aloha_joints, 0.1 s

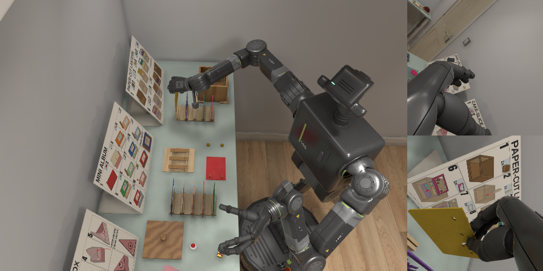R joints -40 83 31 105 27 -68 36, 373 -658 180, -16 -60 -79, 93 -36 8, 0, tips 15 41 124, 23 53 125, 6 53 124, -10 40 62, -21 40 56. L joints 46 16 -19 129 -14 -85 114, 536 189 496, 90 -43 0, -43 -90 -5, 96, tips 15 12 123, 21 -106 124, 4 -106 125, -13 -107 122, -28 -104 102. Torso joints 338. Base. Camera 746 507 1393, -25 -56 -79, -92 40 1
[0.797, 0.276, -0.332, 2.245, -0.247, -1.482, 1.990, 1.00, 0.015, 0.012, 0.123, 0.021, -0.106, 0.124, 0.004, -0.106, 0.125, -0.013, -0.107, 0.122, -0.028, -0.104, 0.102, -0.700, 1.441, 0.537, 1.825, 0.463, -1.188, 0.634, 0.00, 0.015, 0.041, 0.124, 0.023, 0.053, 0.125, 0.006, 0.053, 0.124, -0.010, 0.040, 0.062, -0.021, 0.040, 0.056, 0.338, 0.000, 0.000, 0.000]

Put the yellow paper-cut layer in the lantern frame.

[0.797, 0.276, -0.333, 2.245, -0.248, -1.483, 1.989, 1.00, 0.015, 0.012, 0.123, 0.021, -0.106, 0.124, 0.004, -0.106, 0.125, -0.013, -0.107, 0.122, -0.028, -0.104, 0.102, -0.635, 1.372, 0.687, 1.867, 0.523, -1.306, 0.431, 0.00, 0.017, 0.060, 0.115, 0.021, 0.043, 0.121, 0.005, 0.044, 0.120, -0.010, 0.040, 0.059, -0.021, 0.040, 0.055, 0.338, 0.000, 0.000, 0.000]
